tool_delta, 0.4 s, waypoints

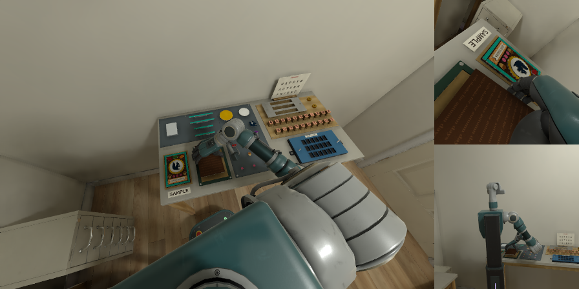R -44 640 281, -3 100 0, -97 -3 -23, 96, tips 15 -22 118, 22 105 123, 3 105 123, -13 104 120, -28 111 98. Base. Head -28 60. Camera 666, 0 87 49, 100 0 0

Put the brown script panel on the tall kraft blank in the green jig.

R509493512500500500500t500501501i500500501m500499500r500498500l500501498 B500500500
